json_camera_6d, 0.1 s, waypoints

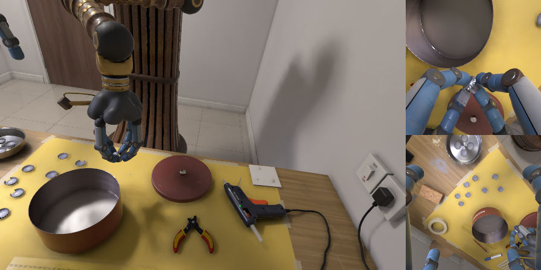R -502 -192 469, -13 80 58, 99 15 1, 195, tips 0 -110 179, 109 0 179, 0 109 179, -109 0 179. L -229 49 606, -13 90 43, -93 -26 26, 20, tips 0 19 179, 20 0 178, 0 -21 178, -13 0 175. Camera 559, 13 -81 -58
{"right": {"position": [-0.502, -0.192, 0.469], "rotation": [0.081, -0.575, 0.814, 0.989, 0.150, 0.008], "gripper": 0.195, "thumb": [0.000, -0.110, 0.179], "index": [0.109, 0.000, 0.179], "middle": [0.000, 0.109, 0.179], "ring": [-0.109, 0.000, 0.179]}, "left": {"position": [-0.229, 0.049, 0.606], "rotation": [-0.344, 0.364, -0.866, -0.930, -0.257, 0.262], "gripper": 0.020, "thumb": [0.000, 0.019, 0.179], "index": [0.020, 0.000, 0.178], "middle": [0.000, -0.021, 0.178], "ring": [-0.013, 0.000, 0.175]}}

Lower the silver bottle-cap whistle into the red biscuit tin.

{"right": {"position": [-0.501, -0.192, 0.468], "rotation": [0.081, -0.574, 0.815, 0.988, 0.151, 0.008], "gripper": 0.195, "thumb": [0.000, -0.110, 0.179], "index": [0.109, 0.000, 0.179], "middle": [0.000, 0.109, 0.179], "ring": [-0.109, 0.000, 0.179]}, "left": {"position": [-0.270, 0.086, 0.552], "rotation": [-0.342, 0.363, -0.867, -0.929, -0.271, 0.254], "gripper": 0.006, "thumb": [-0.001, 0.011, 0.175], "index": [0.012, 0.001, 0.174], "middle": [0.002, -0.011, 0.173], "ring": [-0.011, 0.000, 0.174]}}
